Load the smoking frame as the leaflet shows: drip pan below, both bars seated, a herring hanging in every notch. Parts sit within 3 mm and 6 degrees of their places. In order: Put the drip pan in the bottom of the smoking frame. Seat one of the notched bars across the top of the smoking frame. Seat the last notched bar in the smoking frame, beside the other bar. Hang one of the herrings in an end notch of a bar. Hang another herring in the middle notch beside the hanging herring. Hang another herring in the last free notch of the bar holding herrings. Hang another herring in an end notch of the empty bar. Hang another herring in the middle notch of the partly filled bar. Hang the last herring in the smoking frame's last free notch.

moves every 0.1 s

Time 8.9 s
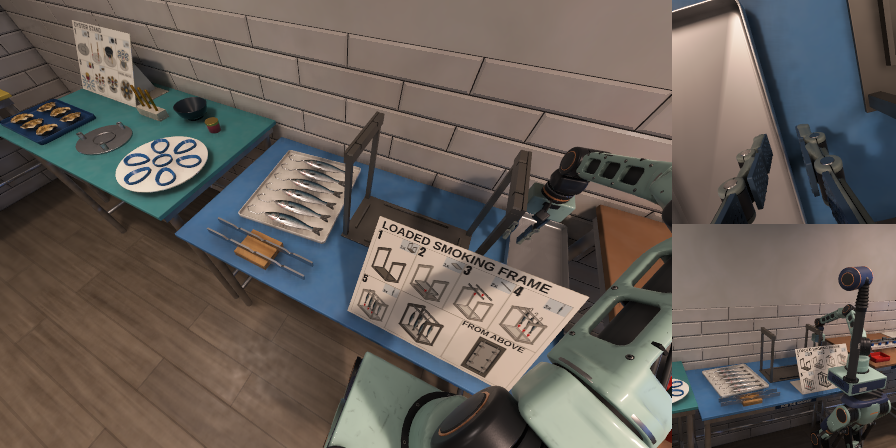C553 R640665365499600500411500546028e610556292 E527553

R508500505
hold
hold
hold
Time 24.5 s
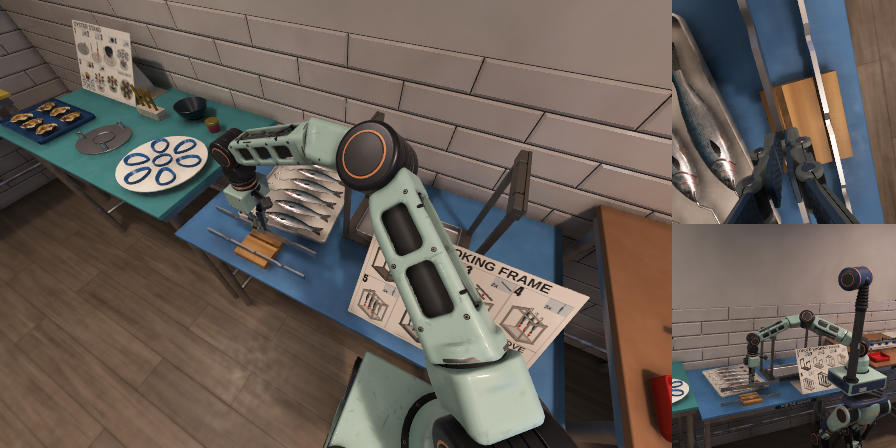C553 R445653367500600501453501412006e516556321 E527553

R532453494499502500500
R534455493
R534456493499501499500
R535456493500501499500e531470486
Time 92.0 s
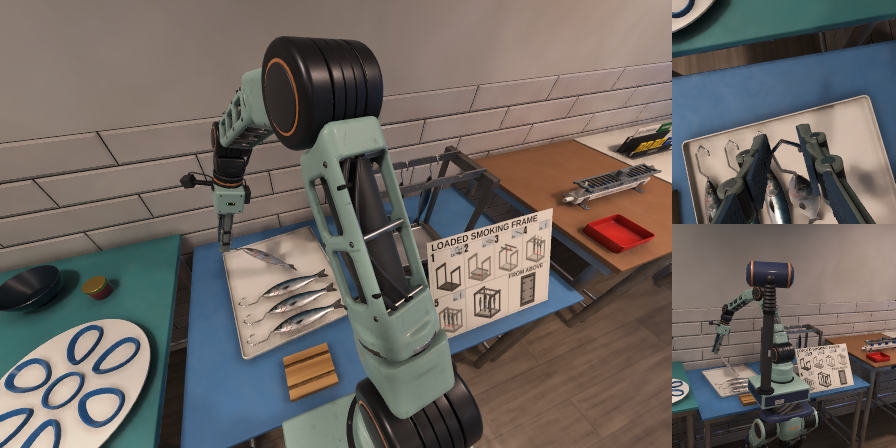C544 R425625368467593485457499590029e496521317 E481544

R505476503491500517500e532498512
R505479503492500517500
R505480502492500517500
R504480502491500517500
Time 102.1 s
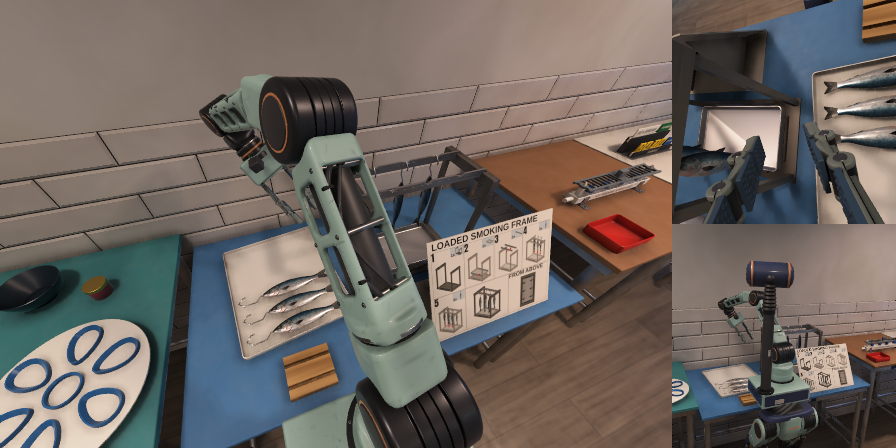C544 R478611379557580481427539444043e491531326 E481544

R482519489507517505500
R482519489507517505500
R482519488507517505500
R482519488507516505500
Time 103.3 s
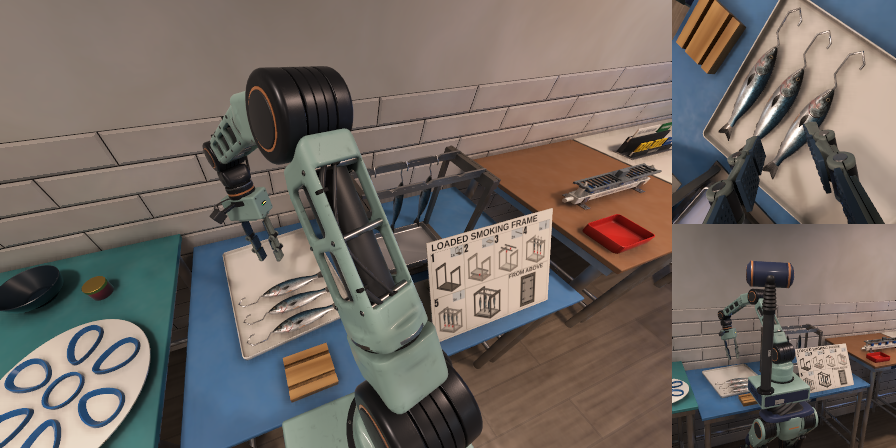C544 R453637363521595479407526525043e489527321 E481544

R482518489507517505500
R482519489507517505500
R482519489507517505500
R482519489507517505500e499496493
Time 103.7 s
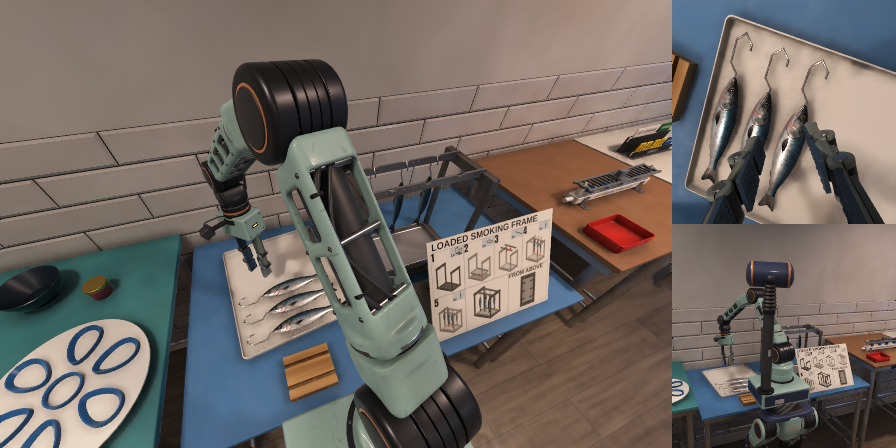C544 R445646359509598485416516552043e488525318 E481544

R483518489507516505500
R483518489507516505500
R482519489507517505500
R483519490507517505500
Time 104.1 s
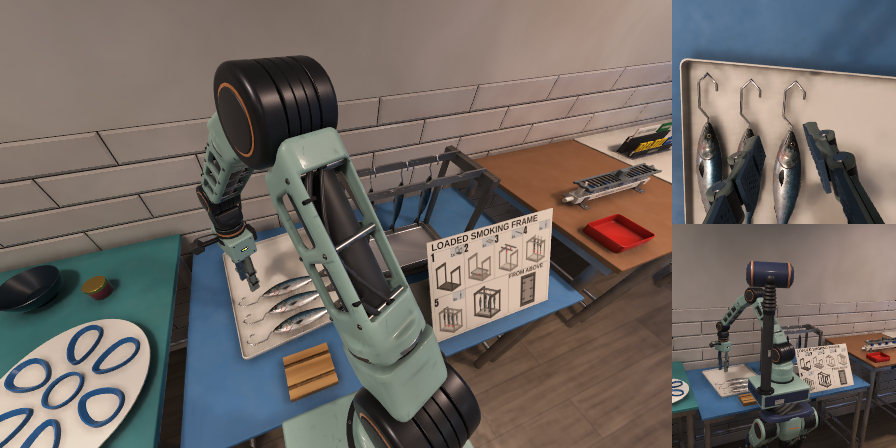C544 R438654354500600495431503572043e485524314 E481544

R483518490507517505500
R484518491507517505500
R486520492507516504500
R488523493506515504500
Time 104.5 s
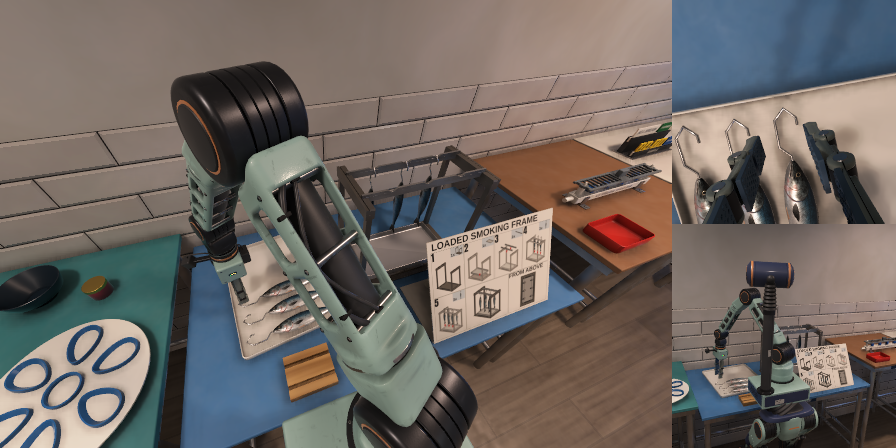C544 R431663350493600506452491587043e478525309 E481544

R491523497504510503500
R495522501
R499514501
R500504500500500500500
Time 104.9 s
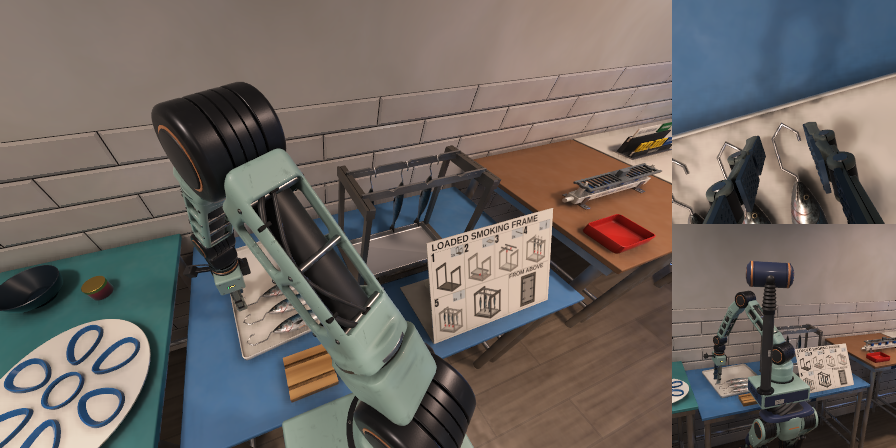C544 R429670350492599509457488590043e473529309 E481544

hold
hold
R499508501
R498516502
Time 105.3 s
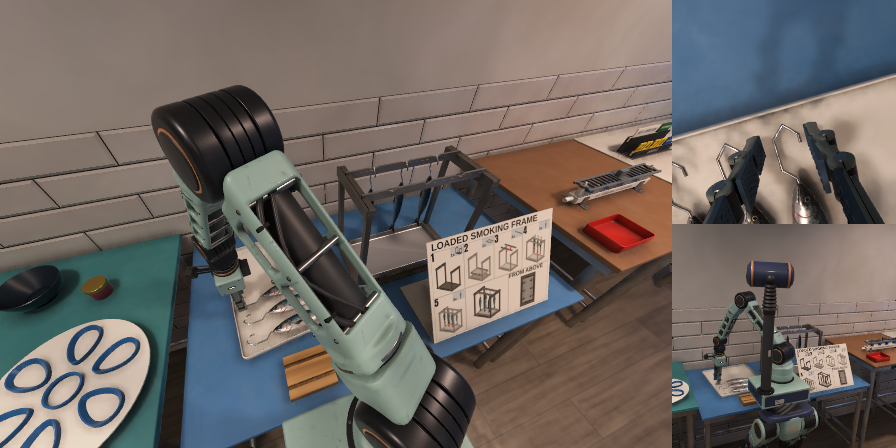C544 R429673350492599509458488590043e472530310 E481544

R498519502
R499516501
R500509501
hold
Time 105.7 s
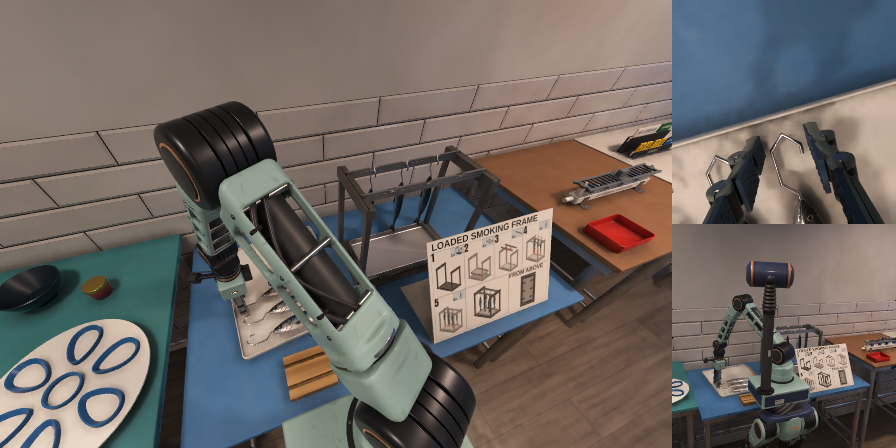C544 R428678351492599509457488590043e469535312 E481544

R500500500
R500500499500500500483
hold
R500500500
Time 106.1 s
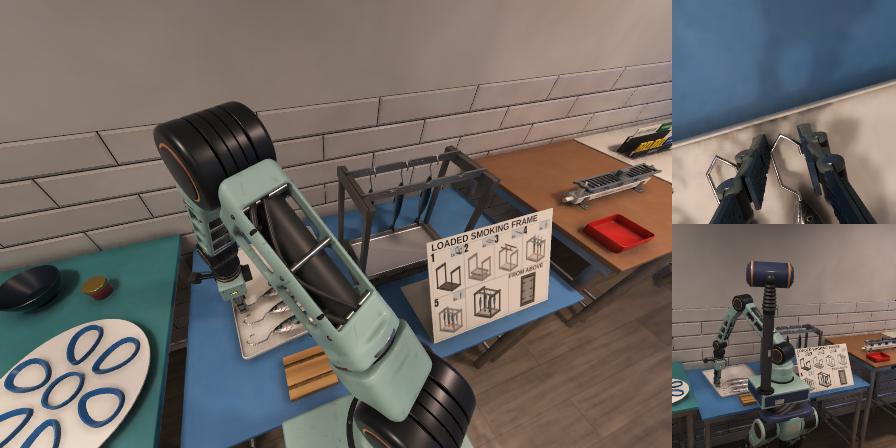C544 R428678351492599509457488590031e469535312 E481544

hold
hold
R500500500500500500496
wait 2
R500488500498500498500
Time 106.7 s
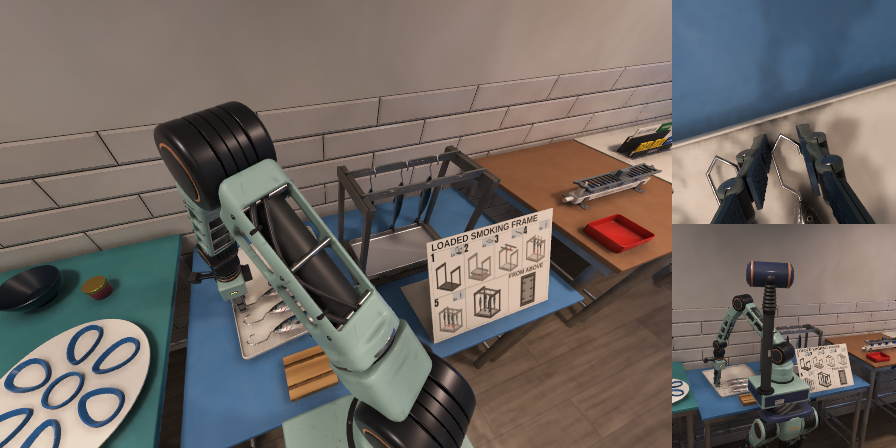C544 R428678351492599509458488590029e469535312 E481544

R499474501495500496500
R499460501494499494500
R499452501494499494500e515482493
R499446500496500498500
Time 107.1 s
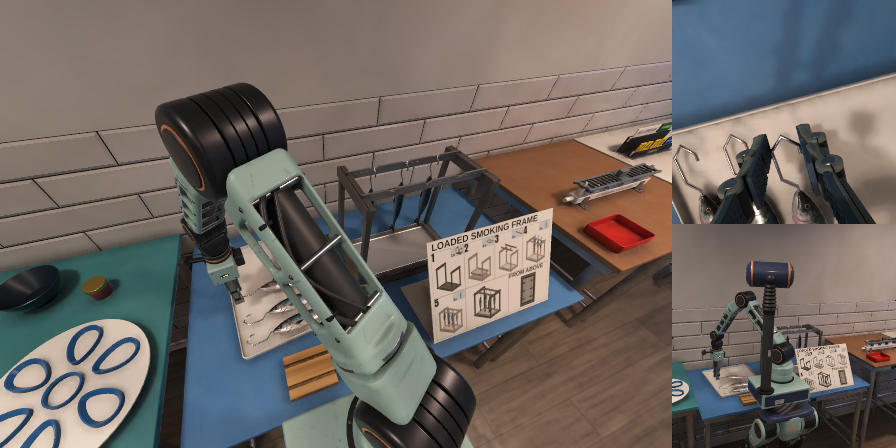C544 R428662351499600501456498590029e474529310 E481544

R501445501497500502500
R502447500496500507500
R501449500494500512500
R501455501492500515500
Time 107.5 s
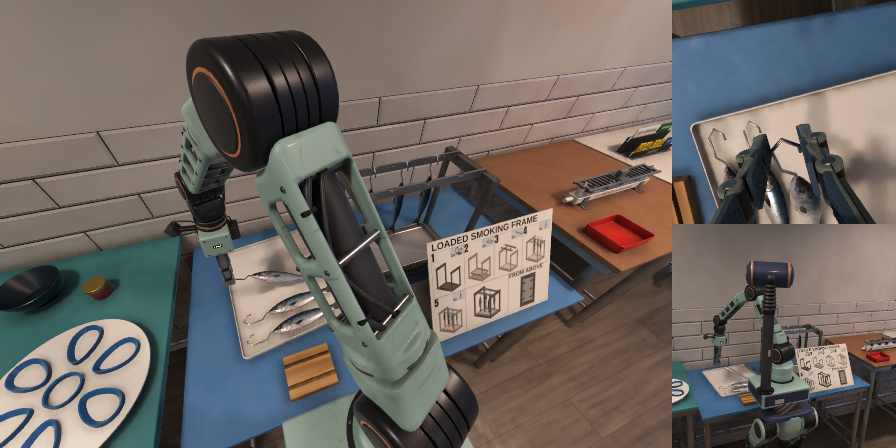C544 R428639351489599495457499590029e488517305 E481544

R502462502491500516500
R502470501491500517500
R502473501492500517500
R502475501492500517500
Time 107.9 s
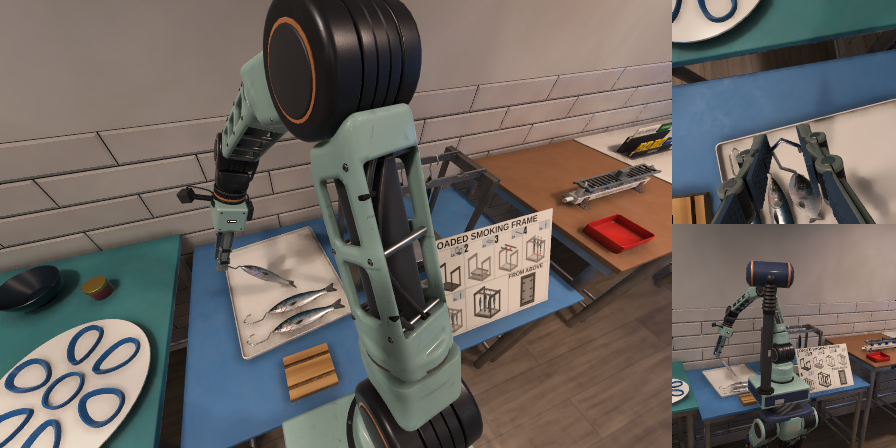C544 R429624351464592483457499590029e502513306 E481544

R501479501491499517500
R501480502491499517500
R502480502492500517500
R502475501492501517500
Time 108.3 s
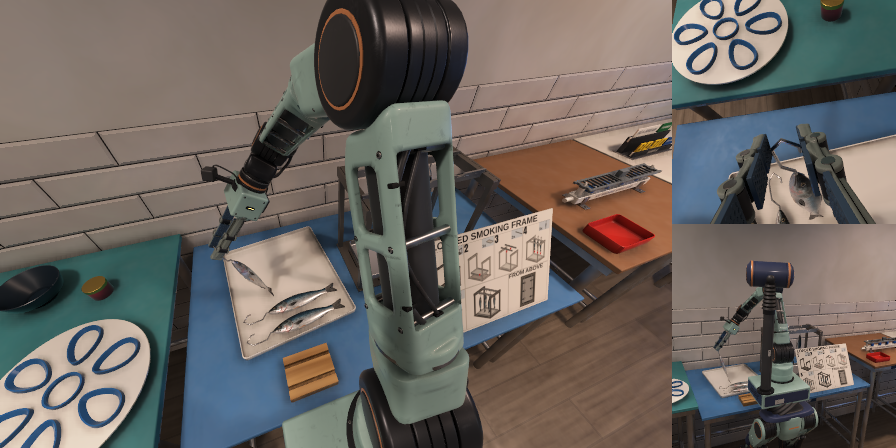C544 R430615352442577472457500590029e510513309 E481544

R503469500492500517500
R507466498492497515500
R513468493493494513500
R526479485496488507500
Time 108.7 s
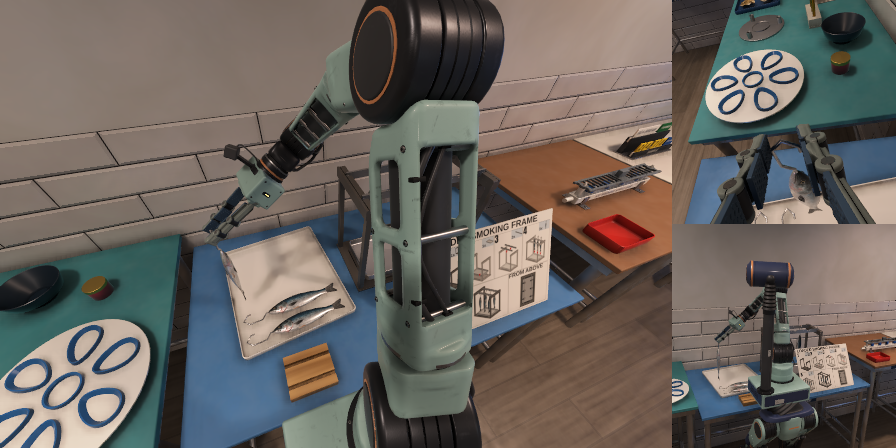C544 R433600351428558462453499588029e517513311 E481544

R537490477498483502500
R543497472499481500500
R547500470500481500500
R548502471500481499500
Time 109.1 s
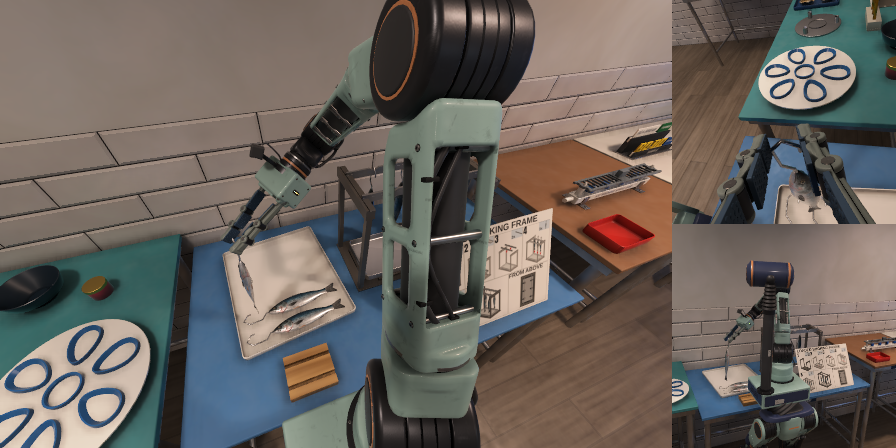C544 R451598339438556444432499574029e521512309 E481544

R548502470499481499500
R548502471500481499500
R549502470500481499500
R549503471500481499500
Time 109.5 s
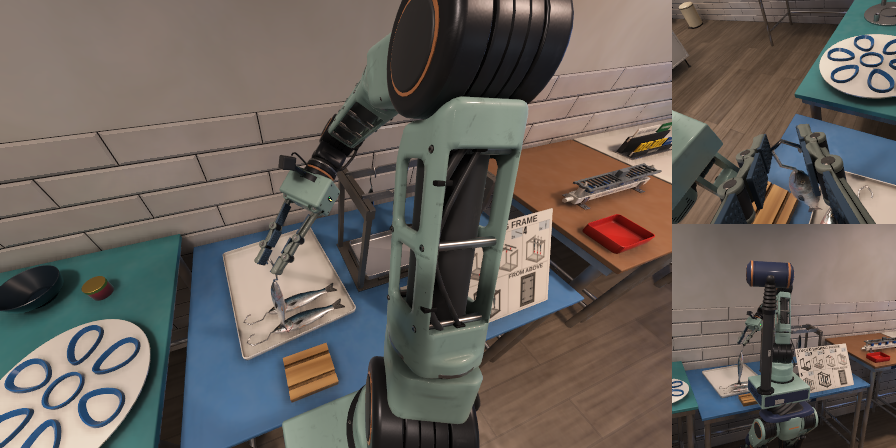C544 R472598327456556430415499553029e523510306 E481544

R549503472500481499500
R550503472500480499500
R550504473500480499500
R550505478500480499500
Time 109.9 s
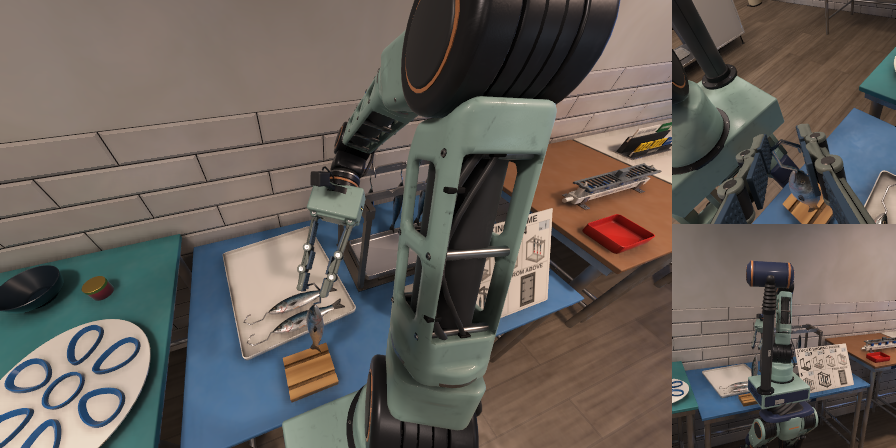C544 R493599314476556420404498527029e525508301 E481544

R550506482500480499500
R549505488500480499500
R548503494500480499500
R547501501501480499500
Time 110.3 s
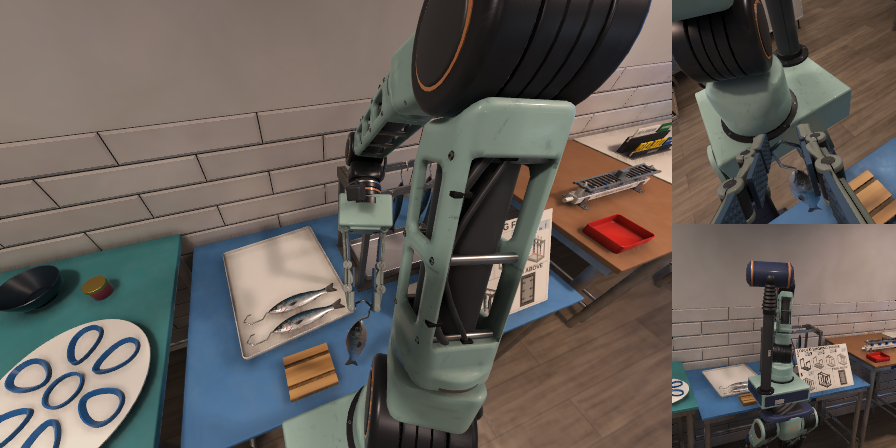C544 R514601309500556417400498499029e526507299 E481544

R546500507501480499500e505501501
R546499512501479499500
R546496515500479499500
R546491517500480499500
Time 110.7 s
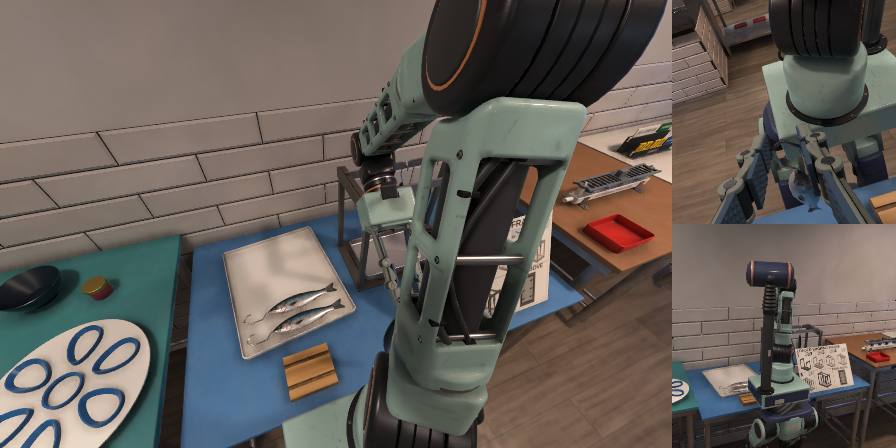C544 R534600313524556421405498470029e528507299 E481544

R546486518501480499500
R546480520501480499500
R544474522501481499500
R541470525501482499500
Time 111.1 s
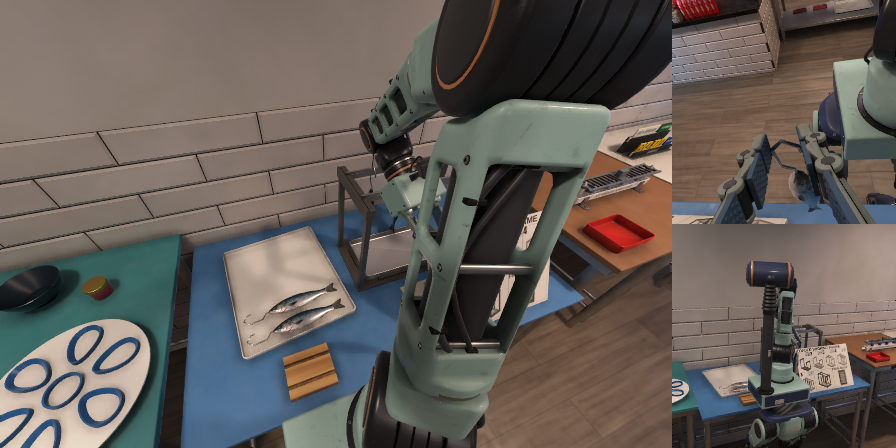C544 R553591321544557431416498445029e528506295 E481544

R538468527501482498500
R535465530501483498500
R531463531501484499500
R527461531500485499500
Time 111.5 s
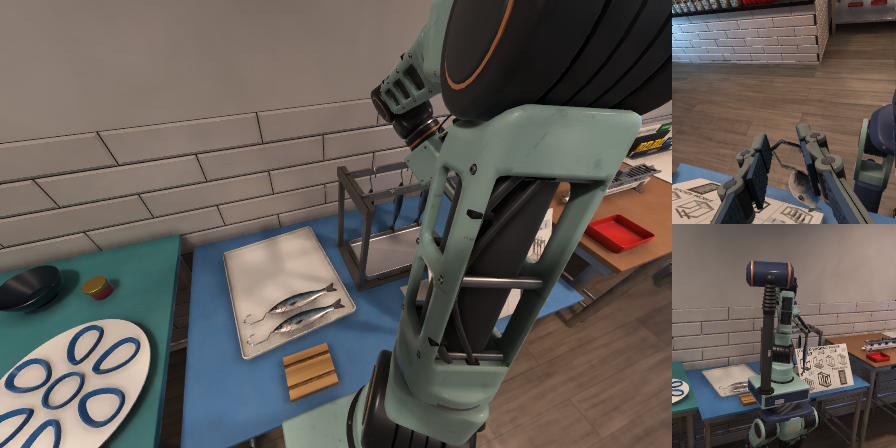C544 R568576333559557444432499427029e527504290 E481544

R524459531500486498500
R520458532501486498500
R517457531501486499500
R514456531501485499500
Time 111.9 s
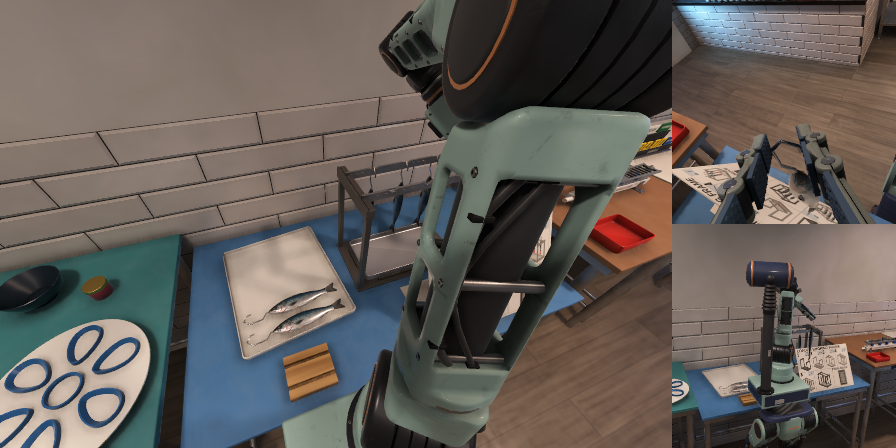C544 R577558346570557457448500415029e527504289 E481544

R512456531500484499500
R508458533500483498500
R506461536501482498500
R504465537501481499500
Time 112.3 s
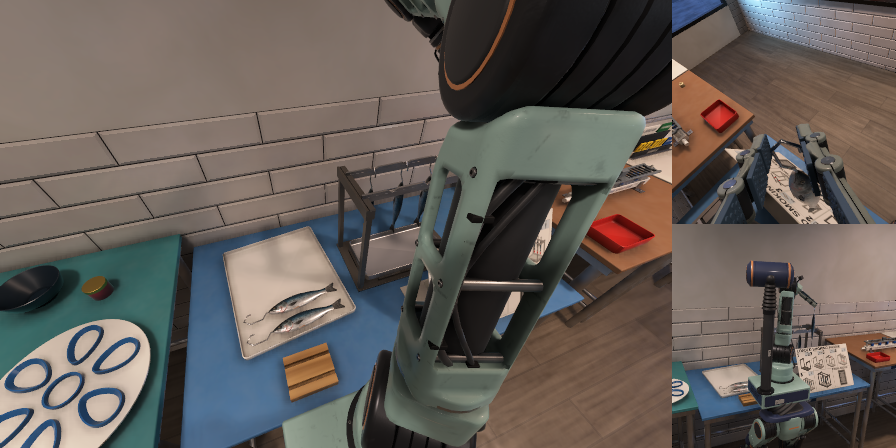C544 R581539361579557476470500405029e527504290 E481544

R503468537501481499500
R502472535501481499500
R501474536501480499500
R501476536501480499500
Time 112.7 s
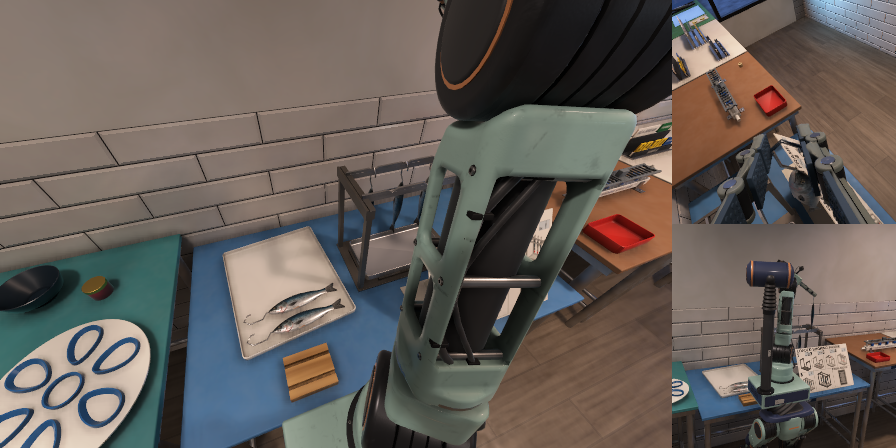C544 R582527377582557500499501400029e527505291 E481544

R501478537501481499500
R500482538501481499500e506502504
R499486540501481499500
R499491539501481499500
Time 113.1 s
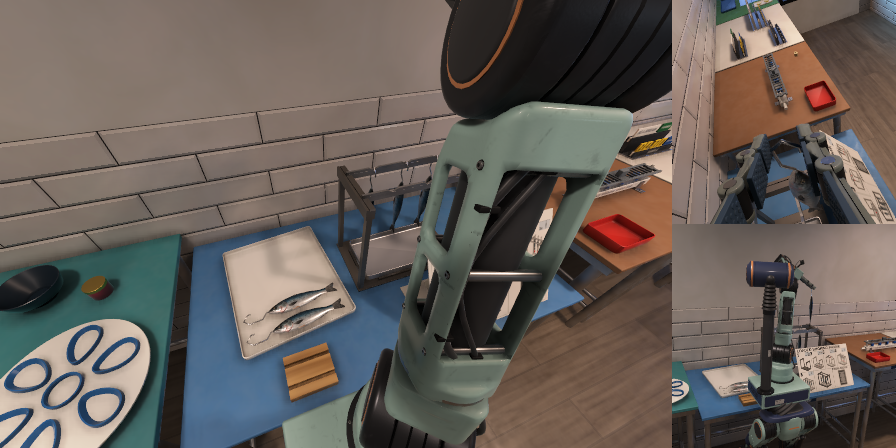C544 R582518394579556524527502404029e529505294 E481544

R498496538501482499500
R498498530501486500500
R498500522500490500500
R499500512
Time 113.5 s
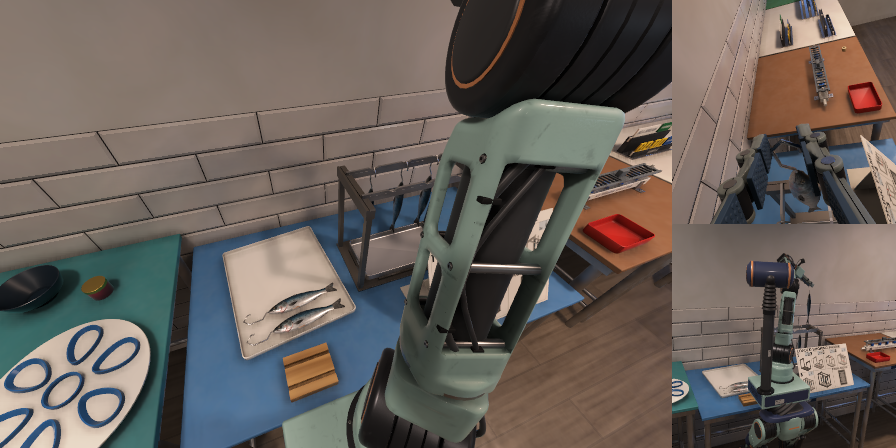C544 R582517407572556540548502412029e531506296 E481544

hold
hold
R500500499501500500500
hold
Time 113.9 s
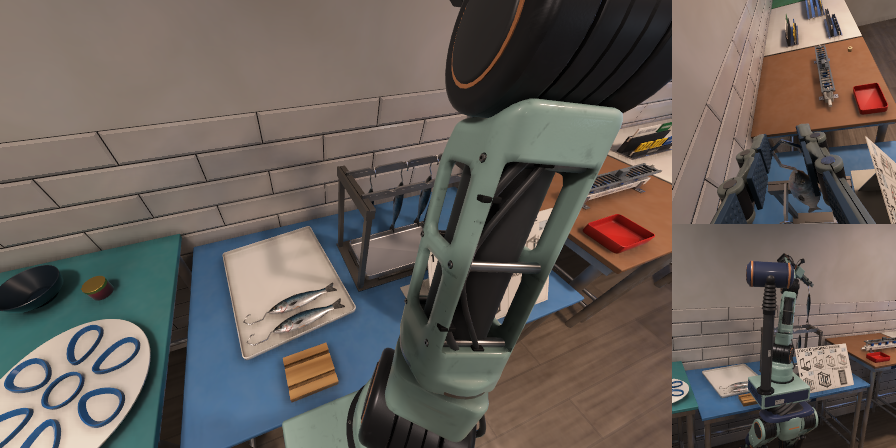C544 R582517408572556541548502413029e531506296 E481544

hold
R500512500
R499526501499499500500
R499539501499499501500
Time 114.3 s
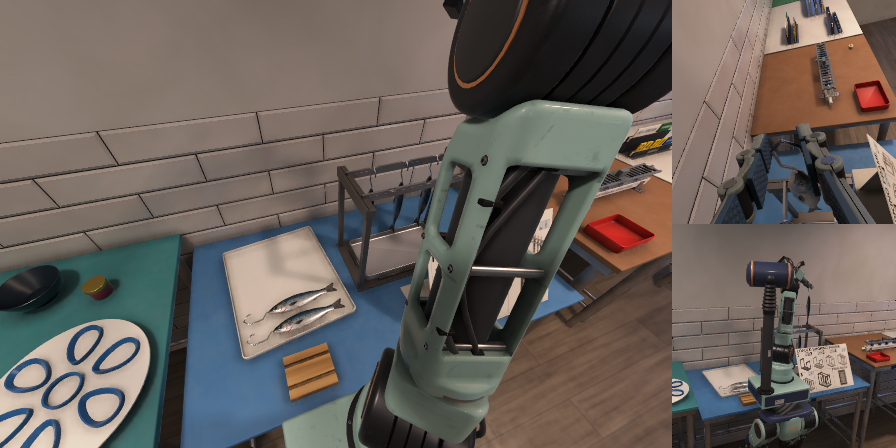C544 R582523408572555542549502413029e530506294 E481544

R499548502
R499553502499499501500
R499554502
R498553501499500502500
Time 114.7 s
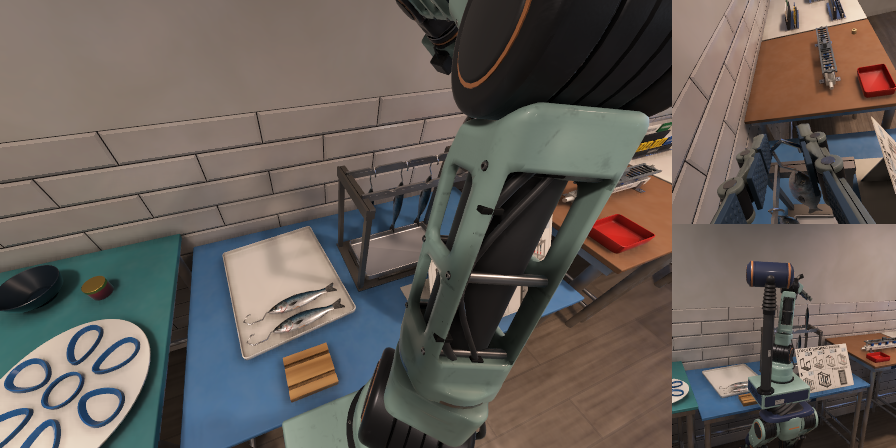C544 R582545409571556542550502413029e530505292 E481544

R498554501
R499552502499501501500
R500551501499502501500e508505515
R499549501499503501500
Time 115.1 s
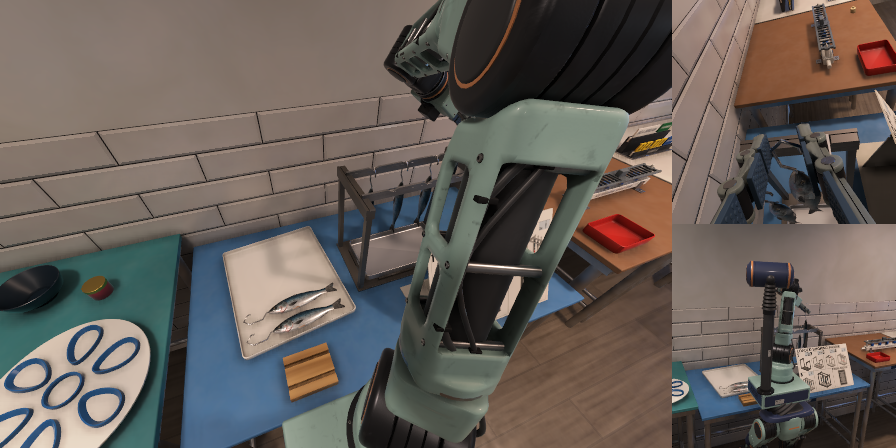C544 R581568410571558541548502413029e532507296 E481544

R500545501499503500500
R498537501499502500500
R500527500499502500500
R500513499
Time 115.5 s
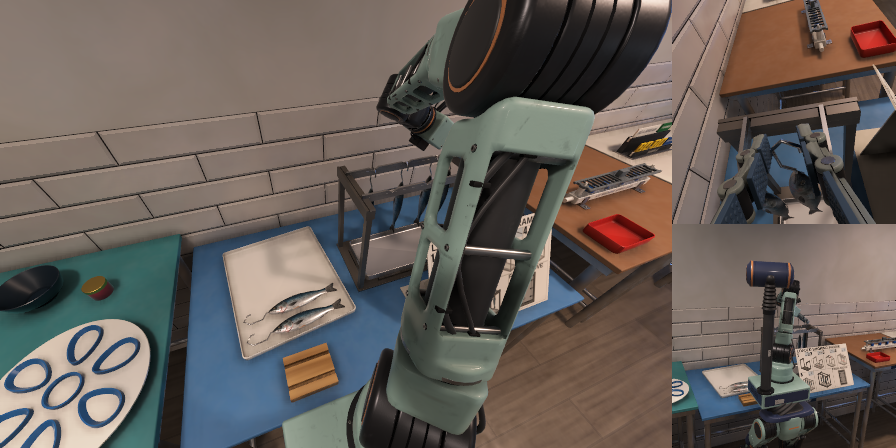C544 R581585410572558537545501411029e533510304 E481544

R500503500
hold
hold
R503504491
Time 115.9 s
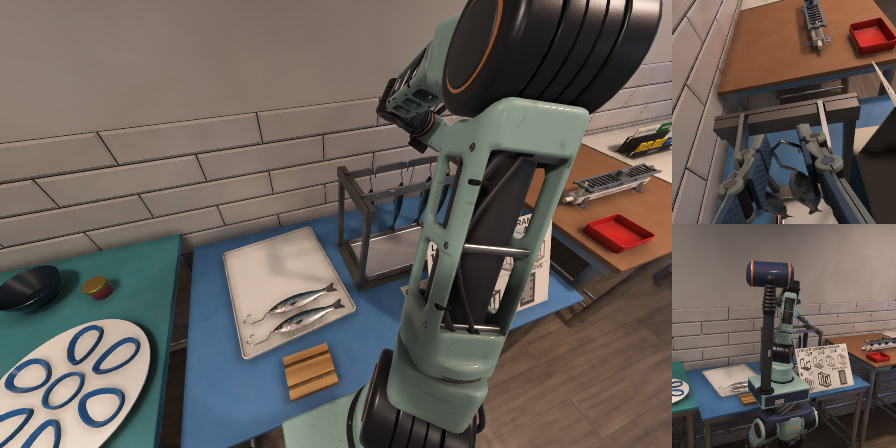C544 R581586410572558537545501411029e533510304 E481544

R506509482501500499500
R507512479
R506513481
R504515487
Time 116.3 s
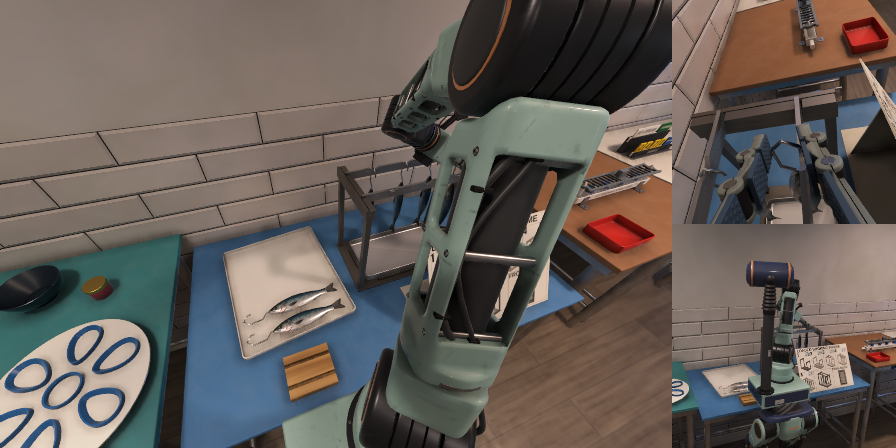C544 R584591402573557538545502411029e532508299 E481544

R502517493
R501518497
R500516499
R500510500
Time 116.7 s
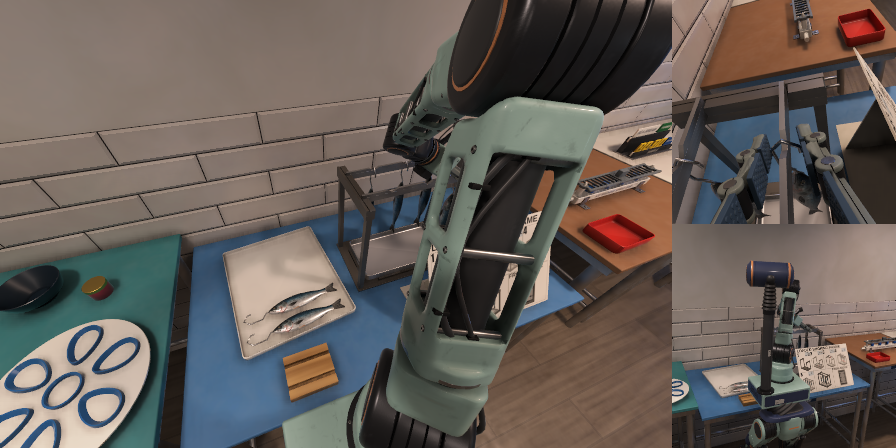C544 R584598400573557537545501411029e533509302 E481544

R500503500500500500514
hold
hold
hold
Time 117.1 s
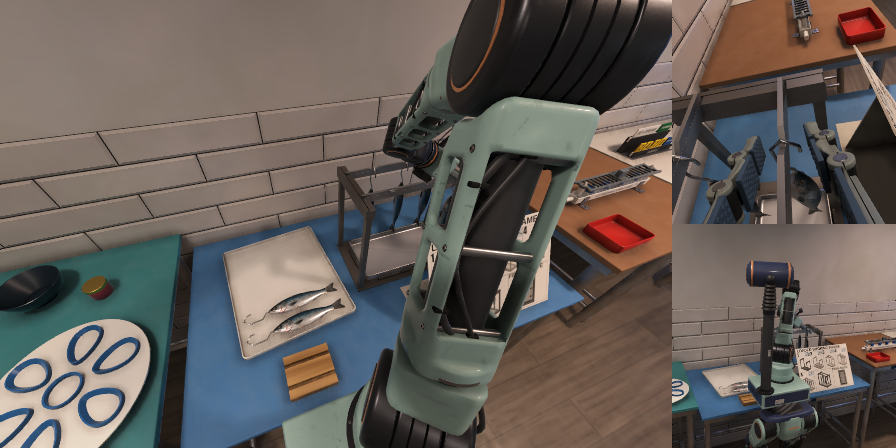C544 R584599400573557537545501411043e533509302 E481544

hold
hold
R493490497
R486480493
R478472488501502500500
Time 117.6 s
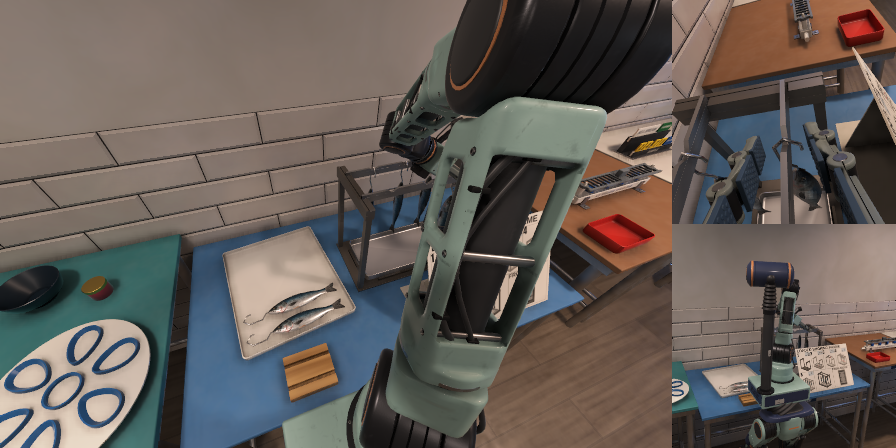C544 R581595399573557538545501411043e531507299 E481544

R475472485502505501500
R472481484504509502500
R471490483506514503500
R469496482507517504500
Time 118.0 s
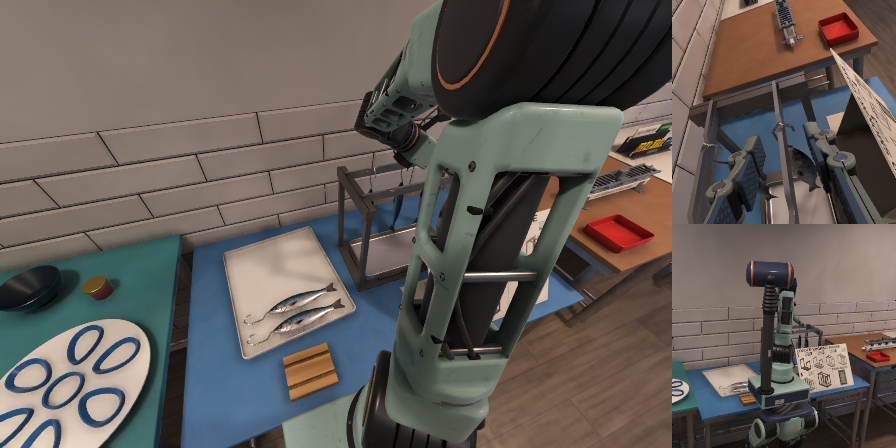C544 R569586392576557532533508406043e527505293 E481544

R468498481507518505500
R467499479507518505500
R468500479507517504500
R467501479507517504500
